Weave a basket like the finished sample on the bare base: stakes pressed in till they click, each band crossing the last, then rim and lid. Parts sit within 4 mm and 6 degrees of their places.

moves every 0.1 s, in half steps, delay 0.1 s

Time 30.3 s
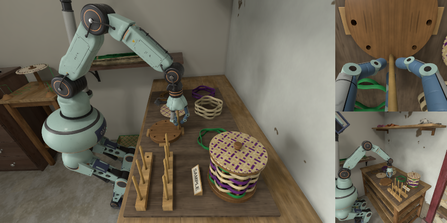C534 R501624415500600500554500584019t500483646i515509647m485508647e433508434

R498438500
R500414500
R500402500t500496500i503502500m497502500
R495404487
R490418467500500502500
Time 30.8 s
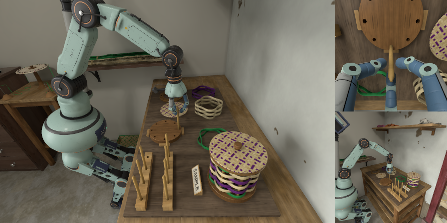C534 R501603415501600500554500584022t500481646i517509647m484509647e424500436

R482448438
R475484411
R472502397
R470504398
R470502396
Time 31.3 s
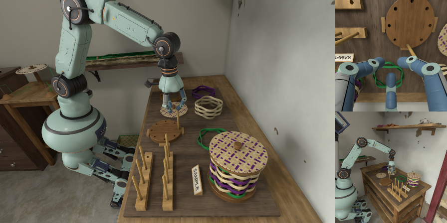C534 R495595394500600500554500584026t500479646i518510647m482510647e421500428

R470504398
R476530417
R482558438
R489584465
R498598488
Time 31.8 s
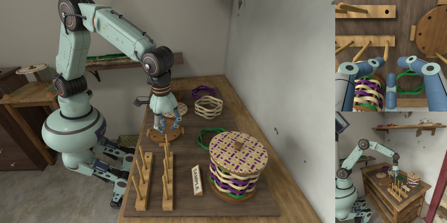C534 R488603371500600501554500584026t500479646i518510647m482510647e425506418

R502592500
R500582502
R500558500
R500534500
R500516500
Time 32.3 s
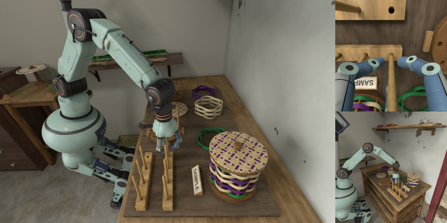C534 R488625371500600500554500584026t500479646i518510647m482510647e431513414

hold
R500500500
Rt500504500i495497500m505497500
hold
Rt500504501i495497500m505497500
